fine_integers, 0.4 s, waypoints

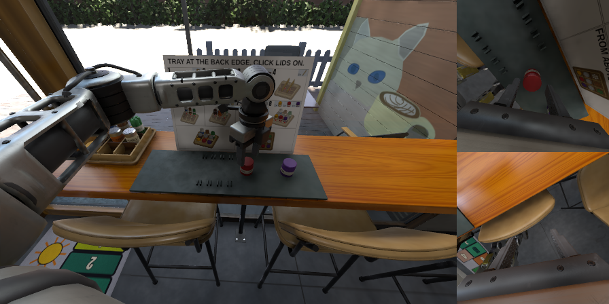R 421 -416 184, 0 0 -100, 0 -100 0, 70. L 466 70 74, 0 0 -100, 87 -50 0, 52. Base. Head 17 43. Camera 119 24 412, 70 22 -68, 29 -96 0
42149,-41611,18377,-31408,35,29,7024,46560,7034,7353,-27186,-15699,-19,5205,0,0,0,2987,7498

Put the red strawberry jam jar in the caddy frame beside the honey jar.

42224,-41522,18337,-31409,35,29,7024,46560,7034,6153,-27231,-15705,-35,1205,-3,1,2,2963,7498
